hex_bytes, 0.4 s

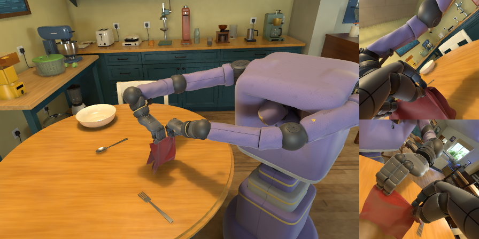R -112 519 758, 0 100 1, 75 0 -66, 0, tips 17 32 106, 26 43 106, 7 43 106. L -54 532 821, -40 85 34, 63 53 -56, 0, tips 16 -33 106, 26 -44 107, 7 -44 107. Camera 699, -2 49 87, 100 4 0

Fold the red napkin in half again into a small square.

8047FD8028008007FFFF08008008008008008008008008007FF8017FF8008007FFFFF800800800800800800800800800
